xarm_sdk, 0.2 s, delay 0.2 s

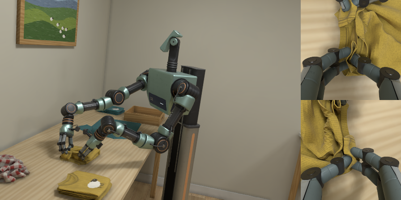R 680 78 36, 12 53 -84, 75 51 43, 0, tips 0 -6 142, 12 7 145, -12 6 144. L 606 154 39, 36 -40 -84, -74 -67 0, 0, tips 0 7 144, 12 -8 146, -12 -7 145. Base. Camera 969 1501 646, -46 -87 -19, -89 44 12
right.set_servo_cartesian([680.1, 77.7, 36.3, 152.9, -19.7, 134.1])
right.set_gripper_position(0)
right.move_thumb(0.0, -6.2, 142.3)
right.move_index(11.5, 6.9, 145.1)
right.move_middle(-11.5, 5.6, 144.0)
left.set_servo_cartesian([605.6, 153.7, 38.7, -179.8, -32.6, -48.1])
left.set_gripper_position(0)
left.move_thumb(0.0, 7.0, 143.8)
left.move_index(11.5, -7.5, 145.6)
left.move_middle(-11.5, -7.0, 145.2)
base.move(0.0, 0.0, 0.0)

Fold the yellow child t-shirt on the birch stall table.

right.set_servo_cartesian([681.5, 79.1, 36.5, 151.8, -19.8, 134.5])
right.move_thumb(0.0, 0.7, 139.4)
right.move_index(11.5, 0.1, 142.3)
right.move_middle(-11.5, 0.7, 142.1)
left.set_servo_cartesian([607.5, 154.7, 38.6, -178.8, -32.6, -48.3])
left.set_gripper_position(14)
left.move_thumb(0.0, 11.5, 144.4)
left.move_index(11.5, -10.5, 146.1)
left.move_middle(-11.5, -11.1, 145.8)
